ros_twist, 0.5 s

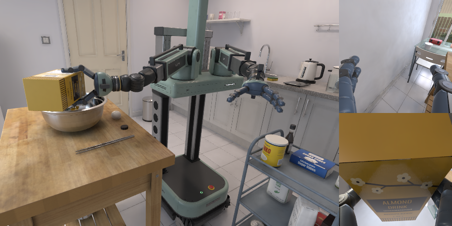R 233 -813 215, -12 -99 1, 2 -1 -100, 88, tips 0 -52 145, 12 53 146, -12 53 146. L 642 -339 208, 56 -79 -23, -81 -58 0, 126, tips 0 75 146, 12 -74 146, -12 -74 147. Camera 985 -902 386, -77 53 -36, 55 83 5

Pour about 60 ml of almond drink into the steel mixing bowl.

right_twist: {linear: {x: 0.001, y: 0.000, z: 0.004}, angular: {x: 0.13, y: 0.21, z: 0.00}}
right_gripper: {position: 0.073}
right_thumb: {thumb_x: 0.000, thumb_y: 0.000, thumb_z: 0.000}
right_index: {index_x: 0.000, index_y: 0.000, index_z: 0.000}
right_middle: {middle_x: 0.000, middle_y: 0.000, middle_z: 0.000}
left_twist: {linear: {x: 0.000, y: 0.000, z: 0.000}, angular: {x: 0.00, y: 0.00, z: 0.00}}
left_gripper: {position: 0.126}
left_thumb: {thumb_x: 0.000, thumb_y: 0.000, thumb_z: 0.000}
left_index: {index_x: 0.000, index_y: 0.000, index_z: 0.000}
left_middle: {middle_x: 0.000, middle_y: 0.000, middle_z: 0.000}
